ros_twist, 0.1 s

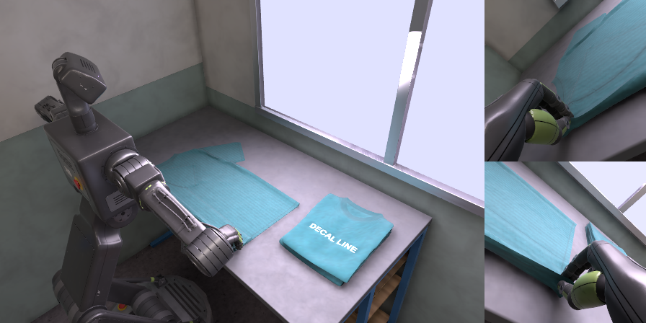R 269 -306 30, 31 0 -95, 95 0 31, 0, tips 15 45 121, 16 60 125, 4 57 125, -12 52 122, -28 53 109. L 268 315 26, 29 1 -96, -96 0 -29, 0, tips 14 -51 120, 20 -57 126, 4 -55 125, -12 -50 122, -27 -51 109. Base. Camera -240 -1030 1061, 51 62 -60, 73 -68 -7

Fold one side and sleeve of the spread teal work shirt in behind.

right_twist: {linear: {x: -0.027, y: 0.000, z: -0.003}, angular: {x: 0.00, y: 0.00, z: 0.00}}
right_gripper: {position: 0.000}
right_thumb: {thumb_x: 0.000, thumb_y: 0.000, thumb_z: 0.000}
right_index: {index_x: 0.000, index_y: 0.000, index_z: 0.000}
right_middle: {middle_x: 0.000, middle_y: 0.000, middle_z: 0.000}
right_ring: {ring_x: 0.000, ring_y: 0.000, ring_z: 0.000}
right_little: {little_x: 0.000, little_y: 0.000, little_z: 0.000}
left_twist: {linear: {x: -0.029, y: 0.001, z: -0.003}, angular: {x: 0.00, y: 0.00, z: 0.00}}
left_gripper: {position: 0.000}
left_thumb: {thumb_x: 0.000, thumb_y: 0.000, thumb_z: 0.000}
left_index: {index_x: 0.000, index_y: 0.000, index_z: 0.000}
left_middle: {middle_x: 0.000, middle_y: 0.000, middle_z: 0.000}
left_ring: {ring_x: 0.000, ring_y: 0.000, ring_z: 0.000}
left_little: {little_x: 0.000, little_y: 0.000, little_z: 0.000}
cmd_vel: {linear: {x: 0.000, y: 0.000}, angular: {z: 0.00}}
